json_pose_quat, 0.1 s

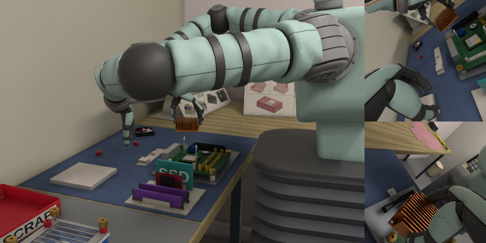R 416 -151 118, -1 1 -100, -99 -15 1, 65, tips 13 8 104, 20 87 105, 6 86 106. L 497 99 130, 0 0 -100, -35 94 0, 28, tips 13 -19 105, 20 -60 106, 6 -59 105. Base. Camera 82 979 449, 28 -92 -27, -96 -29 0
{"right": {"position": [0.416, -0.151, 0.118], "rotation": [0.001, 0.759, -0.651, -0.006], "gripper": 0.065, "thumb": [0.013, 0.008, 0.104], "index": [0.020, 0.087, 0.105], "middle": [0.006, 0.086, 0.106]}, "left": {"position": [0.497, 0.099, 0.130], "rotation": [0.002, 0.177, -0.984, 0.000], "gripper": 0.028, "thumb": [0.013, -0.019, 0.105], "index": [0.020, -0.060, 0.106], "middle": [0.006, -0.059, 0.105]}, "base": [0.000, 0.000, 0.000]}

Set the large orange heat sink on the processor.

{"right": {"position": [0.410, -0.135, 0.122], "rotation": [-0.001, 0.820, -0.572, -0.004], "gripper": 0.051, "thumb": [0.014, 0.028, 0.101], "index": [0.019, 0.077, 0.107], "middle": [0.006, 0.077, 0.106]}, "left": {"position": [0.497, 0.100, 0.130], "thumb": [0.013, -0.018, 0.105]}}
